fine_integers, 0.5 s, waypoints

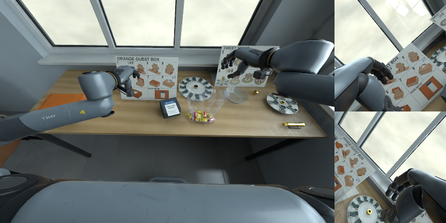R 549 -249 1145, 36 13 -92, 85 36 38, 30, tips 17 24 124, 26 70 124, 6 70 125, -15 70 121. L 538 172 1076, 39 -7 -92, -90 16 -39, 66, tips 17 -3 124, 27 -86 125, 6 -86 125, -13 -40 67. Base. Head 1 55. Camera 123 3 1434, 58 1 -82, 2 -100 0
54897,-24862,114539,15961,23926,4585,2980,1693,2359,12379,2559,6964,12436,560,7015,12494,-1466,7024,12109,53775,17162,107595,-18232,21833,-4438,6579,1674,-337,12435,2709,-8559,12487,560,-8573,12463,-1309,-4010,6684,0,0,0,241,9537

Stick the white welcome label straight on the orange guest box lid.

54894,-24960,114504,15964,23932,4604,3028,1703,2304,12363,2552,6983,12440,560,7026,12426,-1492,7016,12113,52313,6373,99316,-20347,18851,-4201,4408,1676,-1254,12355,2624,-7365,12492,560,-7475,12474,-1291,-3936,6728,-2,1,-3,245,9536
